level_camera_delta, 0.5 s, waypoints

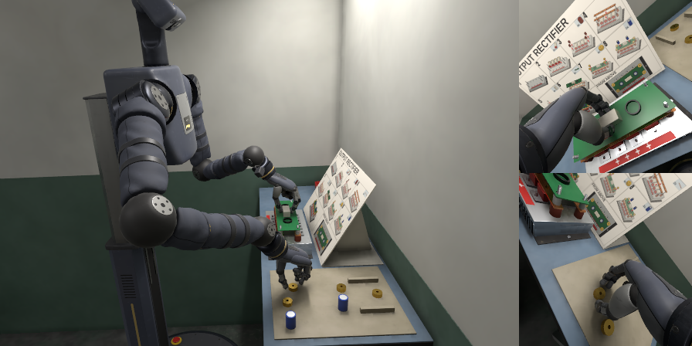R 69 595 809, 0 100 0, 86 0 51, 31, tips 15 24 124, 24 69 125, 6 70 125, -10 40 66, -21 39 59. L 75 516 1112, 1 100 -2, -100 1 0, 20, tips 15 -29 124, 23 -64 125, 6 -64 125, -10 -43 56, -22 -41 51. Base. Camera 1475, -1 32 95, 100 4 0

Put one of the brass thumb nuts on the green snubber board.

R500512500500500501487t500506500i500491500m500492500r500500500l499500500 L500490500500500500509t500504500i499495500m500495500r500500501l500500501 B500500500
